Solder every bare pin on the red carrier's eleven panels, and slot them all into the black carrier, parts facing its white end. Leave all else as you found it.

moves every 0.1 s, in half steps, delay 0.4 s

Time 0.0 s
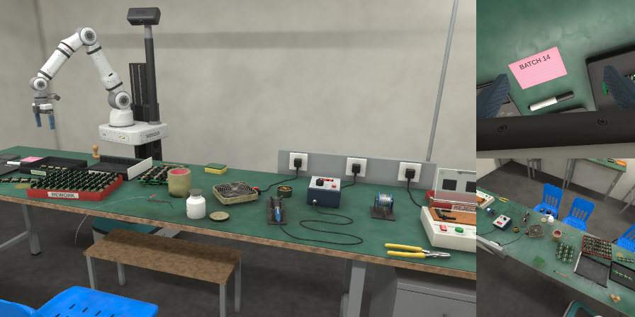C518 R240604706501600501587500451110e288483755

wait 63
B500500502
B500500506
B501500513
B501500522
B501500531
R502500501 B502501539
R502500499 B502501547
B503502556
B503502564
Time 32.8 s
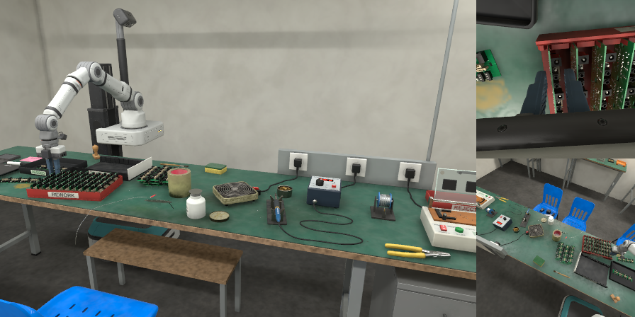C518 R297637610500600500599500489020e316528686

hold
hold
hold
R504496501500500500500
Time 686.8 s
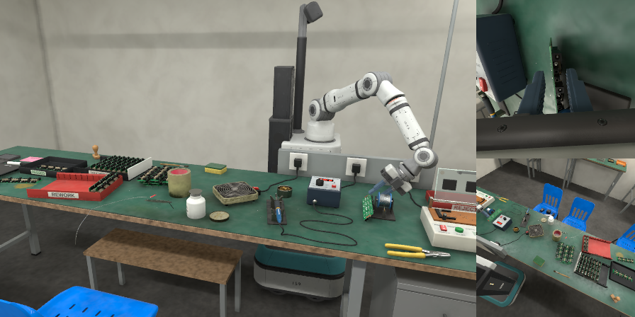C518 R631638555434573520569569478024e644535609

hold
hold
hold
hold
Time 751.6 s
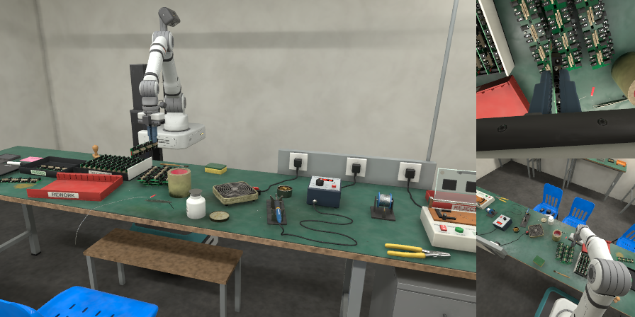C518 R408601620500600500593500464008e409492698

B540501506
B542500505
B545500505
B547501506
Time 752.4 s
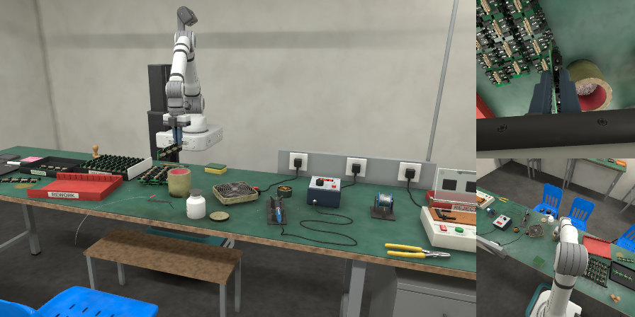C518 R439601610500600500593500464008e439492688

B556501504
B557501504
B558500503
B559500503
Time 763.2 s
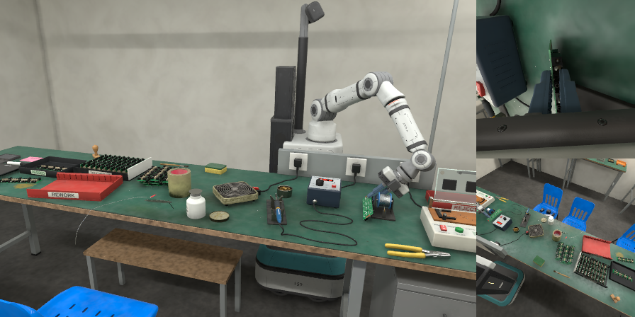C518 R630640556434572521568569478010e645535608

R516480494
R527460491499500496500
R522444494495500486500
R506436500492500475500
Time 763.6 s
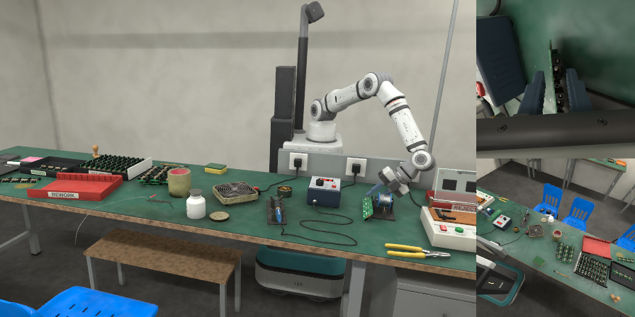C518 R630640556434572521569569478024e645535608

R491432502489500466500
R477436500487498463500
R452446493488496468500
R427460486487494472512
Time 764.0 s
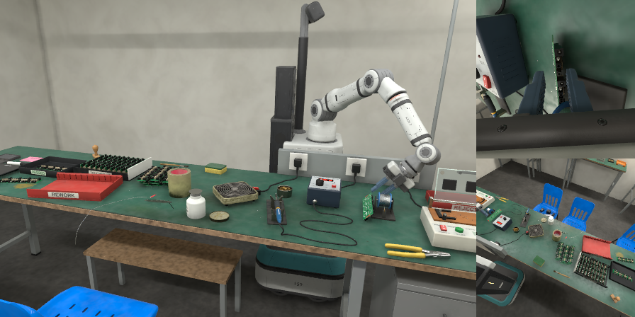C518 R634633554437575520572566477024e645530610

R408480481487492478500
R398494480490490483500
R394500477491490487500
R392500477491490489500
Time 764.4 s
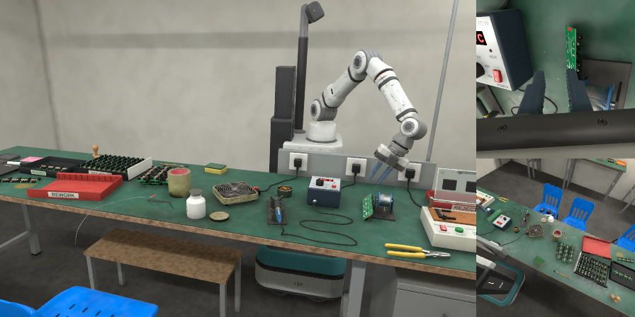C518 R629619554457590512586544474024e634512619

R392500478489490489500
R392500478489490487500
R392500478491490487500
R394500479491490489500
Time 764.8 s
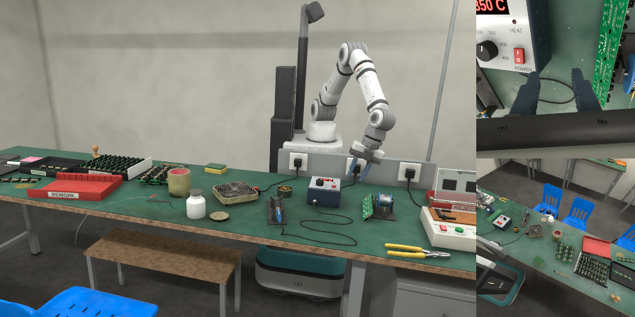C518 R608617549470595503593529477036e619505622

R394502477489490489500
R394506479489490489500
R394516479491490489500
R396524479492490490500
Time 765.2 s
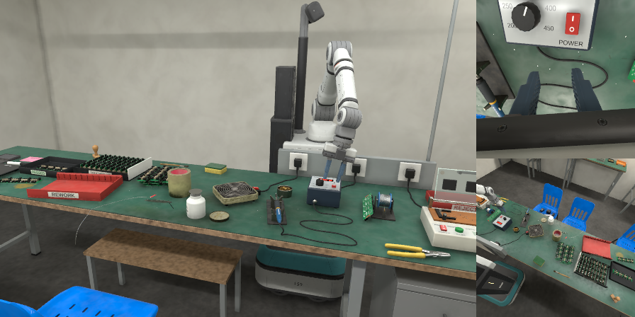C518 R585617545480598494597518482036e605505623

R400534479492492492500
R403540482492494492500
R419538484493494494500
R439530489495496496500
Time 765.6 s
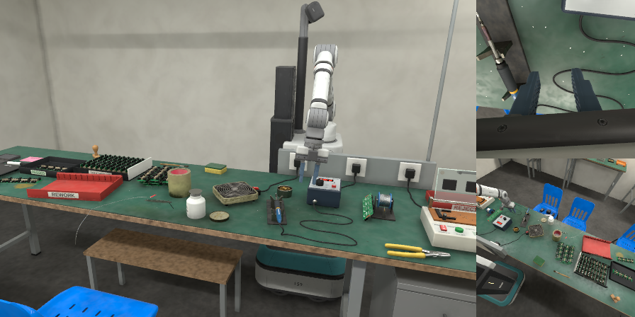C518 R563619540490598486599508488036e591509622

R469516493497498497500
hold
R500500500
hold
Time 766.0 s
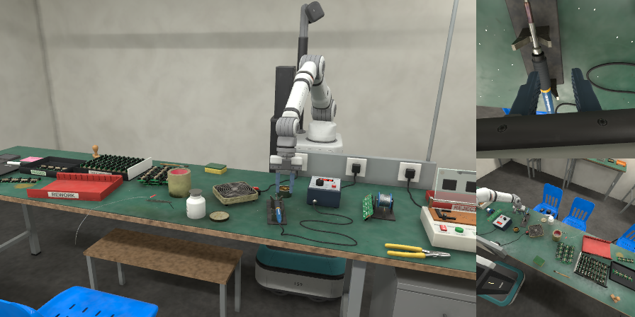C518 R543627535498598480600501494036e577520618

hold
hold
hold
hold
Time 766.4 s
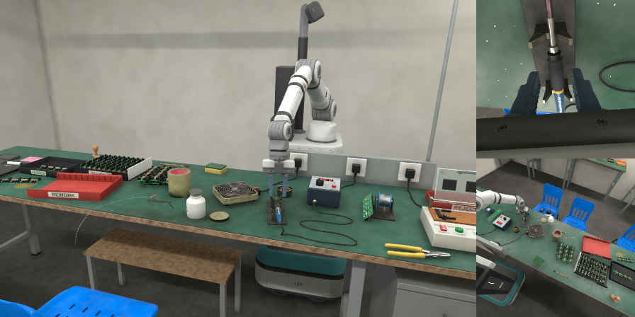C518 R539629534499598479600500494036e574523618

hold
hold
hold
hold
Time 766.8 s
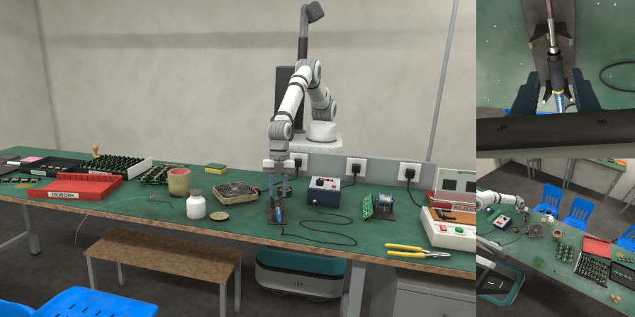C518 R539629534499598479600500494036e574523618

hold
hold
hold
hold
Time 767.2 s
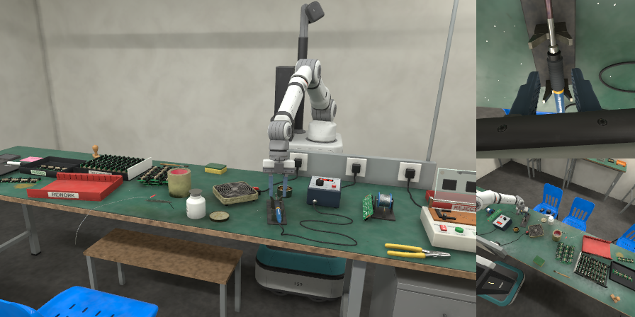C518 R539629534499598479600500494036e574523618

hold
hold
hold
R500500500
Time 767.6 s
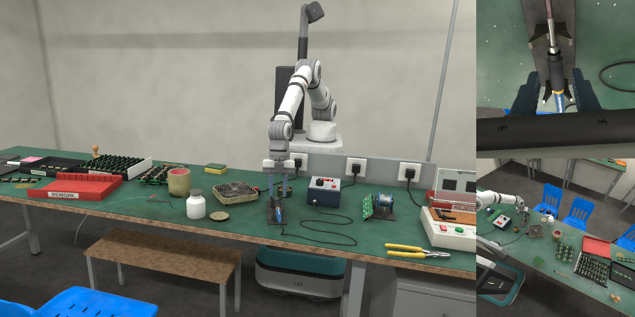C518 R539629534499598479600500494036e574523618

hold
hold
hold
hold
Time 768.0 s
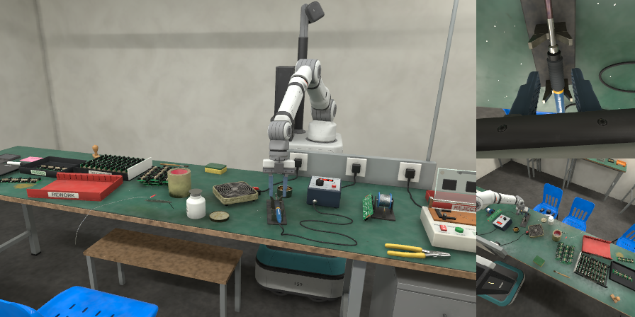C518 R539629534499598479600500494036e574523618

hold
hold
hold
hold
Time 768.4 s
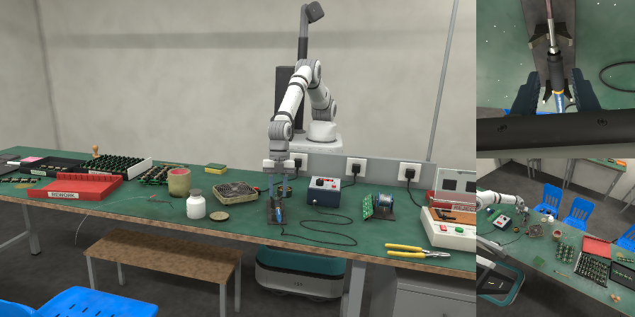C518 R539629534499598479600500494036e574523618

hold
R501520496
R500538492502498501500
R499546489
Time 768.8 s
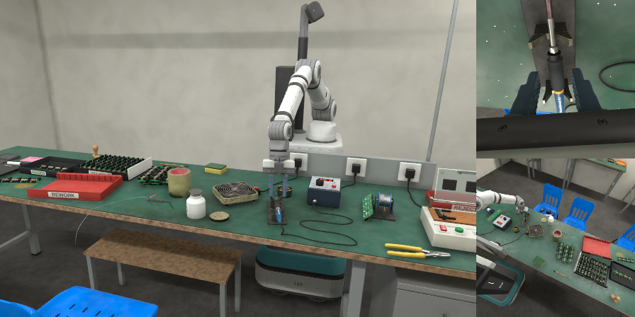C518 R539629534499598479600500494036e574523618

R498540491
R500536494
R500532492
R500518494
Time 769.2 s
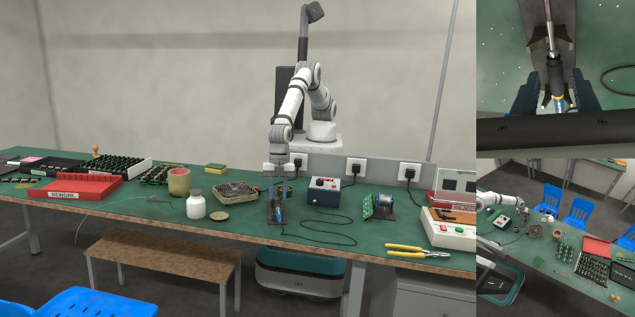C518 R539633534499598480600500495036e574526616

R500506500
hold
R500498500499500502464
R500500500
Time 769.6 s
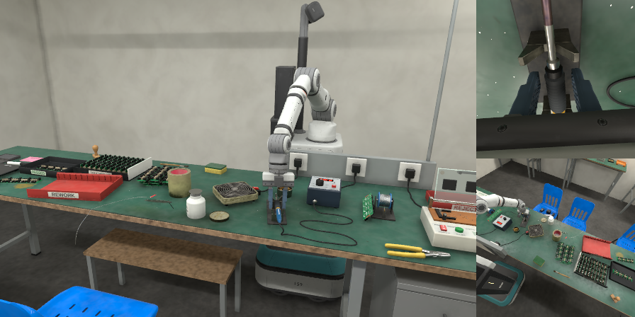C518 R539641532499598480600500495036e573532613

hold
hold
hold
hold
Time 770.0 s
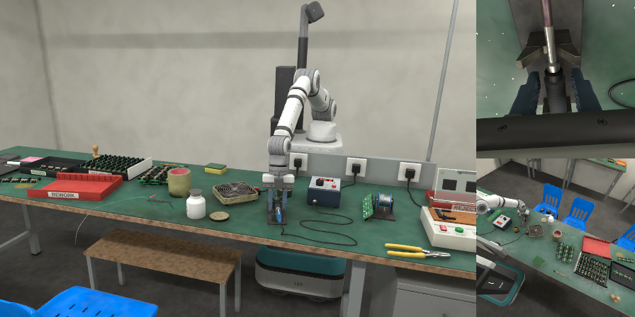C518 R539642532499598480600500495036e573532613

hold
hold
hold
hold
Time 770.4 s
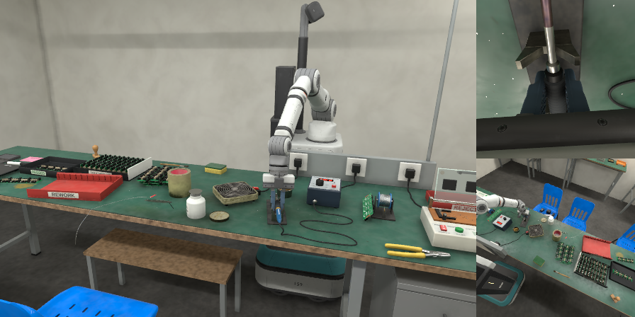C518 R539642532498598480600501495019e573532613

hold
hold
hold
hold
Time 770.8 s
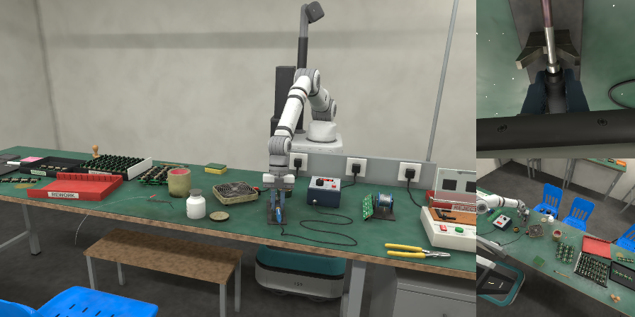C518 R539642532498598480600501495019e573532613

hold
hold
hold
hold
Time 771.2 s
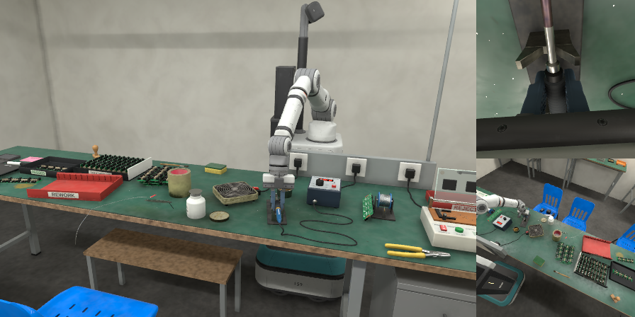C518 R539642532498598480600501495019e573532613

hold
hold
hold
hold
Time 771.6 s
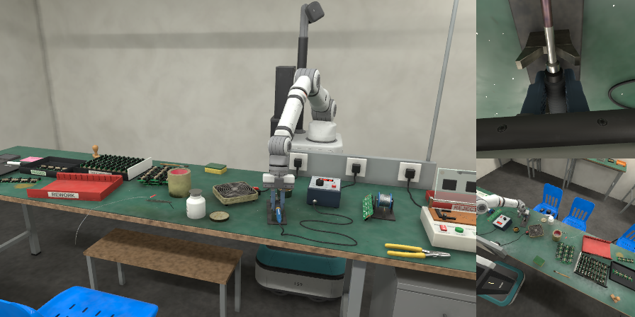C518 R539642532498598480600501495019e573532613

hold
hold
hold
hold
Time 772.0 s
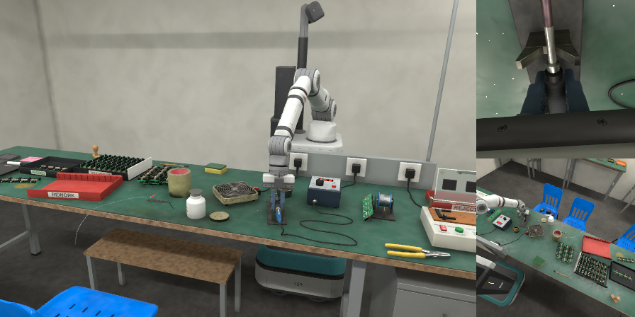C518 R539642532498598480600501495019e573532613

hold
hold
hold
R500472500
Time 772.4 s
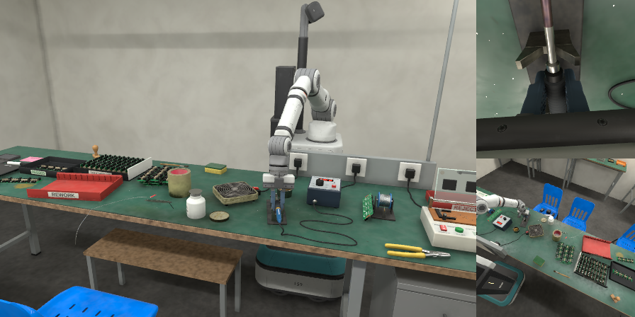C518 R539642532498598480600501495019e573532613

R504442501
R519428499498502499500
R541432493498504499500
R570444486501508498500
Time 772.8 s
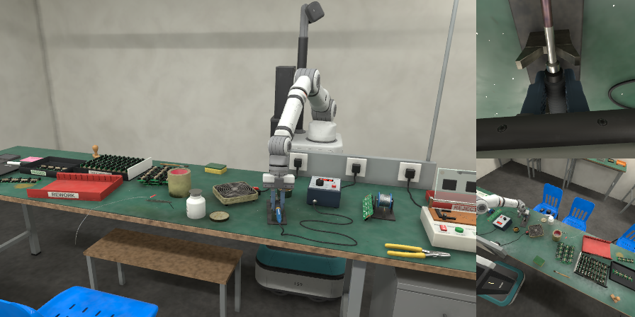C518 R539642532498598480600501495019e573532613

R592456482501512498500
R604472483500512500500
R608480486500512500500
R610488491500512500500
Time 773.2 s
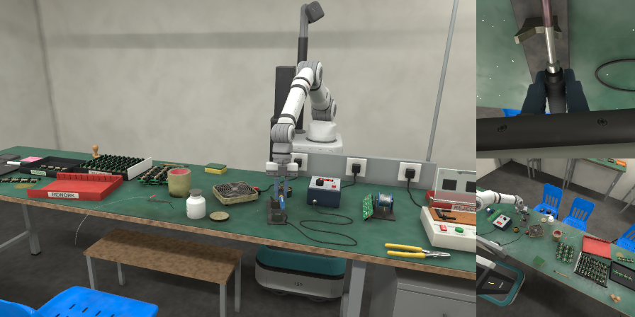C518 R543629531498598479600501494019e577523616

R611496495501512498500
R611502497501512498500
R610506499500512500500
R607512503500512500500
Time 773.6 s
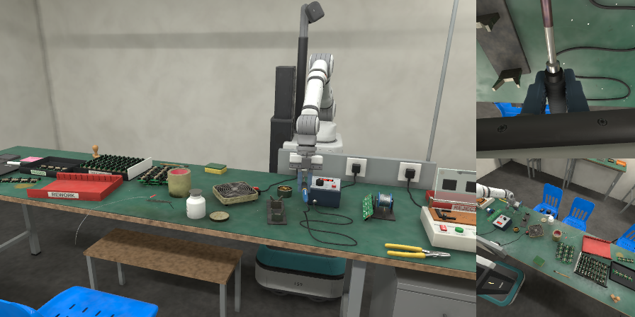C518 R564622528496598479599501485019e589516616

R600524505498512499500
R573556514
R542582522501504498500
R519584522
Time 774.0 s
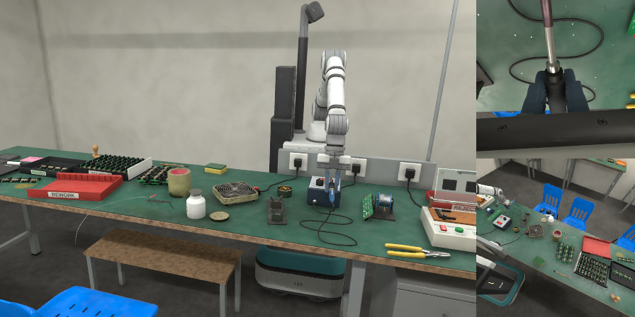C518 R587622528494598480597501476019e601513616

R508568517
R503536511
R501512504
hold
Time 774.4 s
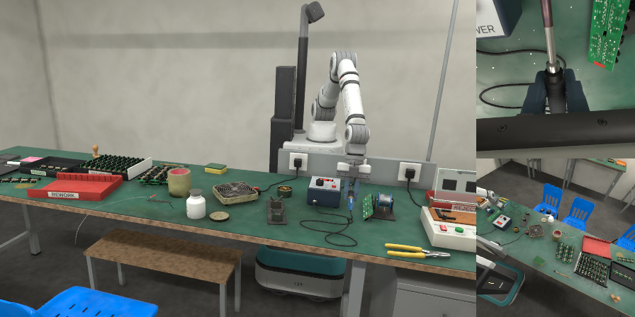C518 R603633531493598480595500470019e610516613

hold
hold
hold
hold
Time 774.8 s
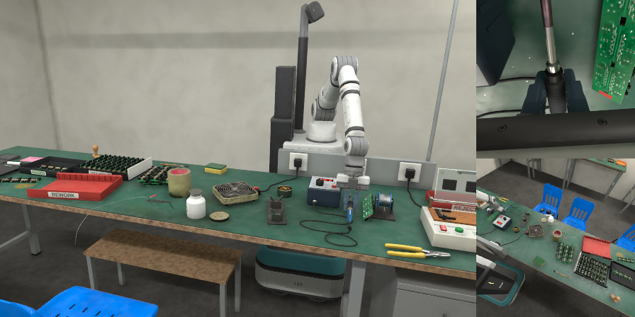C518 R604643533494598480595500470019e610519611

hold
hold
hold
hold
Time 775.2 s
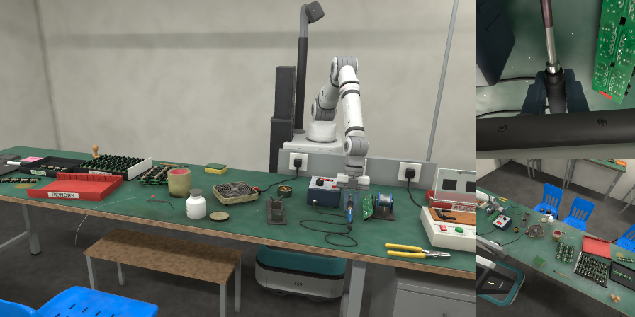C518 R604643533494598480595500470019e610519611

hold
hold
hold
hold
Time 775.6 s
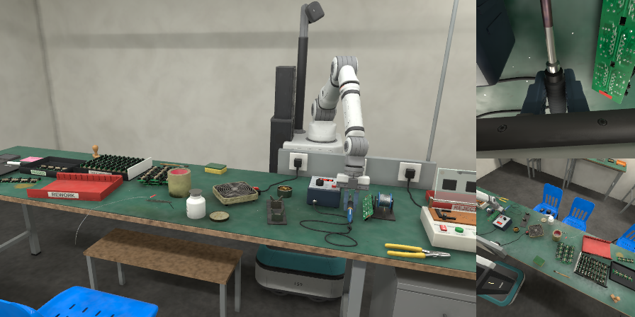C518 R604643533494598480595500470019e610519611

hold
hold
hold
hold
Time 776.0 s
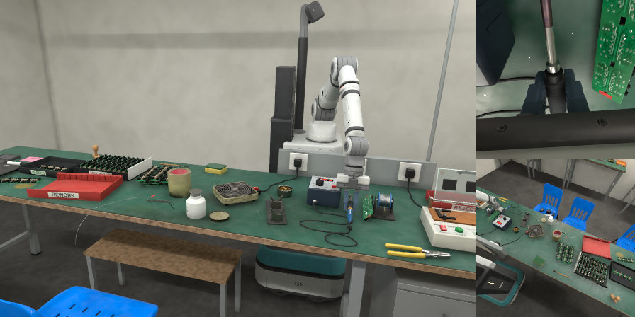C518 R604643533494598480595500470019e610519611

hold
hold
hold
hold
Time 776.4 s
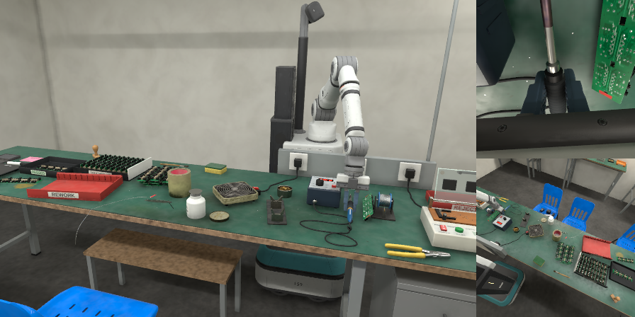C518 R604643533494598480595500470019e610519611

R494488478495512503500
R490478454490524506500
R487474440490530508500
R488474439490534508500
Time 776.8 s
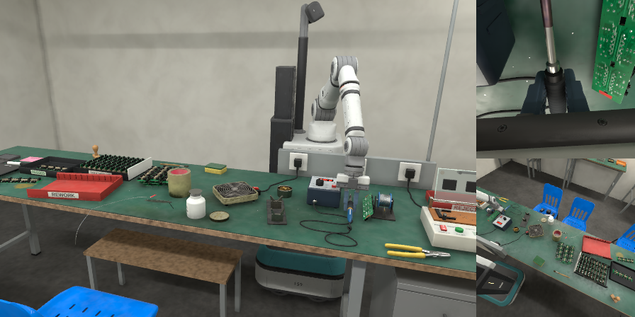C518 R604643533494598480595500470019e610519611

R486472438488534507500
R487474440487534509500
R492478446489534509500
R502482455490534508500
